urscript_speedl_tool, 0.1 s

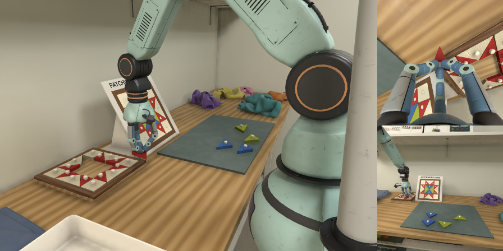R -146 334 758, 2 100 0, -100 2 0, 6, tips 0 -12 146, 10 5 146, -9 5 146. Base. Camera 419, 0 33 95, 100 -1 0

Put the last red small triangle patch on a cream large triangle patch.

speedl(in_tool([0.013, 0.284, 0.006, 0.01, 0.01, 0.94]), a=5)
rq_move(255)
set_thumb([0.000, 0.000, 0.000])
set_index([0.000, 0.000, 0.000])
set_middle([0.000, 0.000, 0.000])
set_base([0.000, 0.000, 0.00])
